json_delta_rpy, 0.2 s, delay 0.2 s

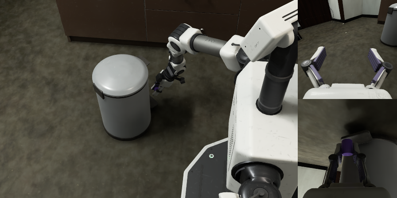R 472 -600 96, 51 3 -86, -31 94 -15, 23. L 535 273 352, 75 -65 -7, -66 -74 -15, 96. Camera 230 692 1660, 13 -61 -78, -99 -15 -5

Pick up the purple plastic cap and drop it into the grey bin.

{"right": {"position": {"x": 8.5, "y": 12.8, "z": -15.2}, "grip": 0.16}}
